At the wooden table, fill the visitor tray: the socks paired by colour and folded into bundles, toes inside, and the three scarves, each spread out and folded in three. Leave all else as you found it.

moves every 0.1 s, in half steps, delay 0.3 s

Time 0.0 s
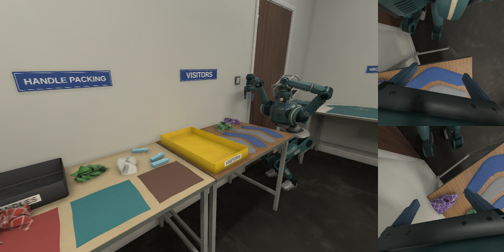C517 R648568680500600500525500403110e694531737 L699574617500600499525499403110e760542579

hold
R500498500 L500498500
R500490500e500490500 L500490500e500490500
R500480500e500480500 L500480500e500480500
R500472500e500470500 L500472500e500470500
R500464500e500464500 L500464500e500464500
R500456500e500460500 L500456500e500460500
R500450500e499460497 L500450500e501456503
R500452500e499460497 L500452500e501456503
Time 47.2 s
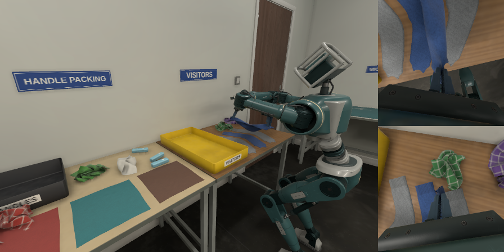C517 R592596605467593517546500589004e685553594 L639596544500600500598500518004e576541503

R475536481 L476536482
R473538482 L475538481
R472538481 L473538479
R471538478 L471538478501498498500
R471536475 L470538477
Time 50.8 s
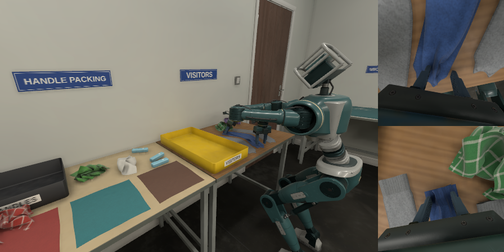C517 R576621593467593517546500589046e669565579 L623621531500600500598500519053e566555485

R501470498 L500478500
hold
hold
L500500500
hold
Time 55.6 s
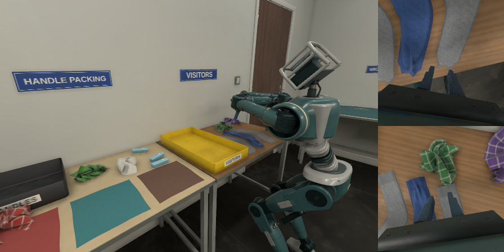C517 R600598610476596513546500589033e686553591 L642603546500600500598500518033e575544513

R512572511 L527552518
R510562510500498500500 L524546515
R507554508 L517540510501498498500
R505546506 L511536508
R503538502 L506532505
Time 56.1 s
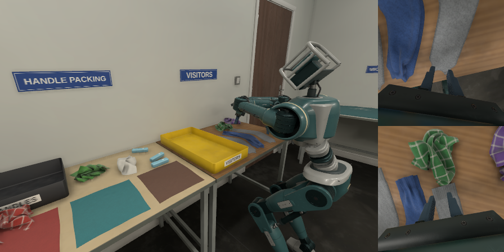C517 R602613612476596513546500589030e689560592 L647614550500600500598500518030e581549517

R502532501 L503528502
R502528501 L501526498
R500524500 L500524500
R500518500 L500520500
R500512500 L500514500
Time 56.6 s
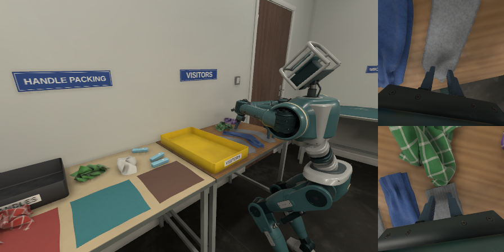C517 R603622613476596513546500589030e689565592 L648622550500600500598500519030e583554518

R500506500 L502508501
hold
hold
hold
R500506500500500500490 L500506500500500500490
R500506500500500500490 L500506500500500500490
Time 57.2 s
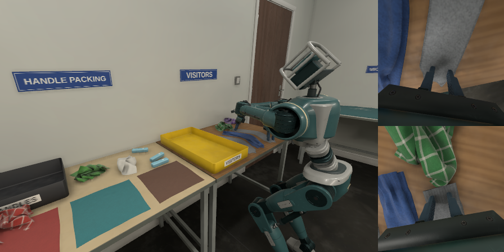C517 R603624613476596513546500589030e689566591 L648624550500600500598500519030e583555518

R500506500500500500490 L500506500498500499490
R502506501498500499490 L500506500498500499490
R502506501498500499490 L500506500500500500492
R500506500500500500495 L500506500500500500495
hold
hold
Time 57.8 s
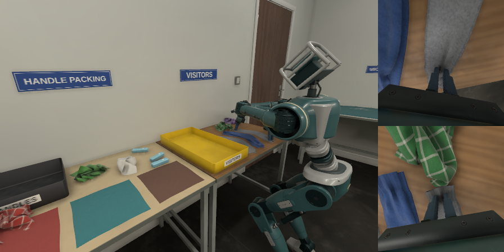C517 R603624613475596513546500589009e689566591 L648624551500600500598500519007e584555518

hold
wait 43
R502472501 L498470499
R503436500 L497436500
R501418498 L497422500
R500424497 L498424499
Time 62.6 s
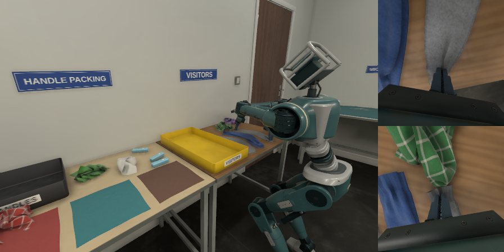C517 R603620613475596513546500589004e689565592 L648620551500600500598500519003e583554518

R497428498 L496428499
R495428494 L492430497
R490432490 L488432493
R486436489 L484436491
R482444487 L481446488
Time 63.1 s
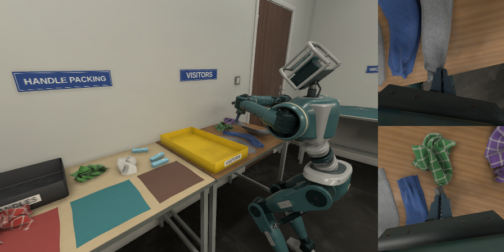C517 R602599612475596513546500589004e689556592 L647599550500600500598500519003e582543516

R479454482 L479456484
R474464481 L473464480
R468470476502500504500 L467472478
R462476471502500507500 L460476473
R458480466504500508500 L455480467499500502500
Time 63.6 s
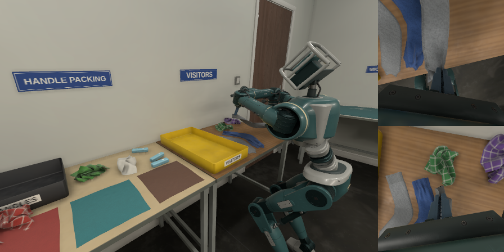C517 R597587608475596513546500589004e683549590 L642587546500600500598499519003e576536512

R453486465504500505500 L452484464
R453492465502500504500 L453490465
R455498467 L454498468
R457502468 L457502471
R457506468 L458506469
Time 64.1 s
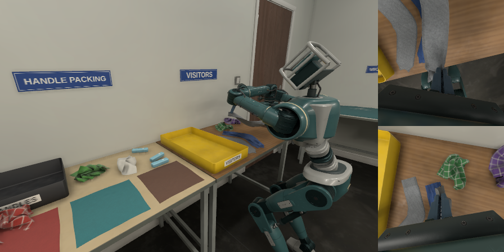C517 R585582599470594515546500589004e674546587 L630581537500600500598500519003e565534503

R457510468 L458510469
R458516469 L458516469
R462518471 L460518470
R476512482 L476512482
hold
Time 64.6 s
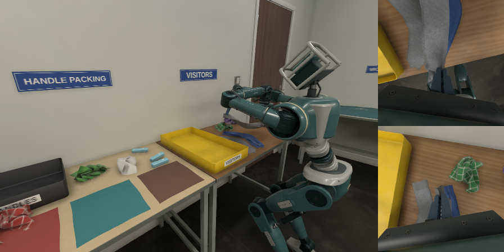C517 R572584589470594515546500589004e663546582 L618584527500600500598500519003e553537494

hold
L501500498
hold
hold
R500500500
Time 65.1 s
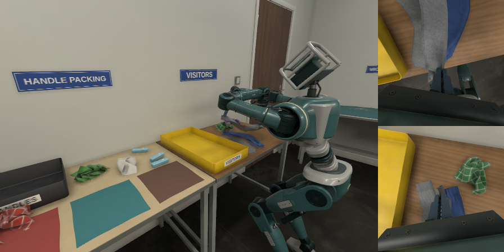C517 R570585587470594515546500589004e660547580 L616585525500600499598500519003e551538491

hold
R498502499 L499502502
R497514498 L496514499
R494530495 L494528495
R488538493 L490536493
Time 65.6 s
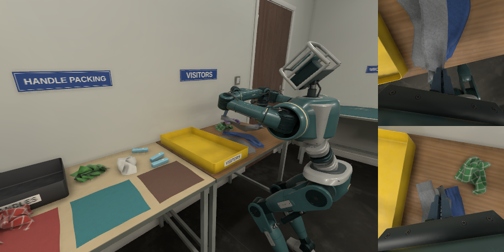C517 R570585587470594515546500589004e660547580 L616585525500600500598500519003e551538491

R486538492 L489538492
R486538489 L486538489
R486536489 L486538489
R482538487 L484536488
R480538487 L481536486
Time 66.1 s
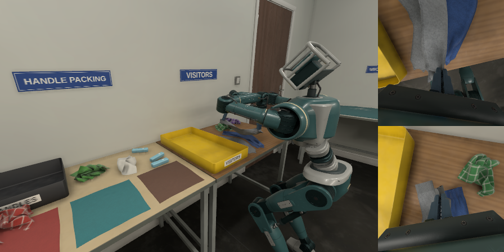C517 R567595585470594515546500589004e658552579 L613595523500600499598500519003e548544489

R478538483 L479536482503500500500
R476538482 L477538480
R474536481 L474536481
R473538480 L474536481
R471536478 L473538480
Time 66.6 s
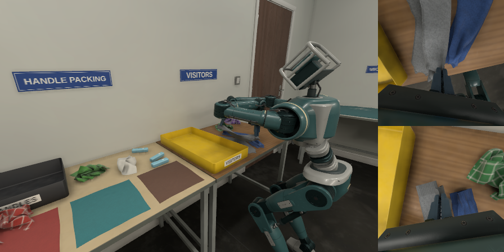C517 R561606581470594515546500589004e653557576 L607606518500600500598500519003e543550482

R470536477 L471538476
R470536477 L470538477
R473536480 L474536481
R479534484 L481534486
R486530489 L487530490
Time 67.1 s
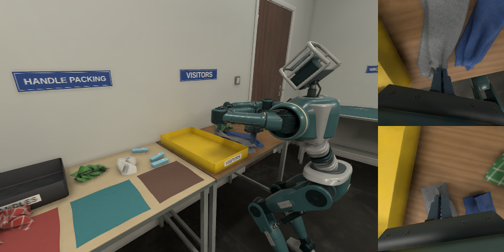C517 R554615575470594515546500589004e645562568 L600616513500600500598500519003e538557472

R492518494 L494520495
hold
hold
hold
hold
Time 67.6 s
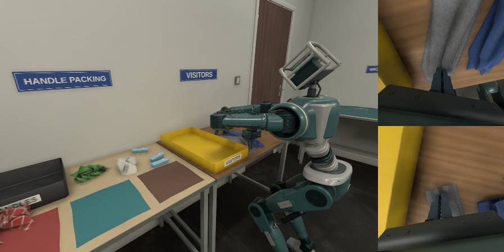C517 R550622572470594515546500589004e641565564 L597622510500600500598500519003e536560467

R500500500500500500511 L500500500500500500512
hold
hold
R500500500500500500497
R500500500500500500492
hold
